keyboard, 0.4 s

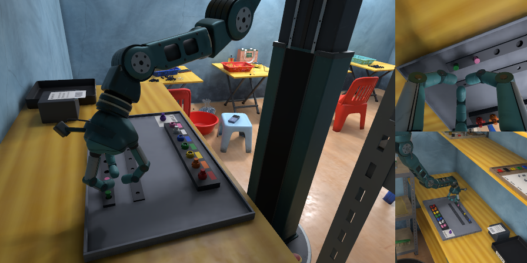R -149 347 423, 1 100 1, 51 -1 86, 19, tips 0 -18 137, 16 9 137, -15 9 137. Base. Camera 394, 2 46 89, 100 -5 0

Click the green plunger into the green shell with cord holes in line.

> a14 f6 s9 e1 x1
